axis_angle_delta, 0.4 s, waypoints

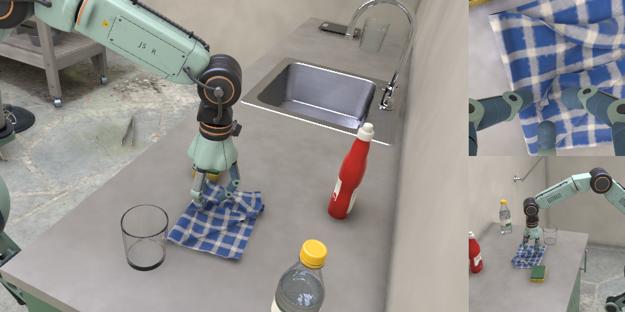R 523 199 963, -1 0 -100, 83 -56 0, 30, tips 0 -23 146, 20 12 146, -20 12 146. Camera 759 -344 1469, -28 78 -56, 91 40 11

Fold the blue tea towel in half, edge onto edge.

position: -0.2 -0.1 -2.4; rotation: 0.21 -0.79 0.58 0.1; gripper: 1.5; thumb: 0.0 0.7 -0.2; index: -0.8 -0.5 -0.4; middle: 0.8 -0.5 -0.4
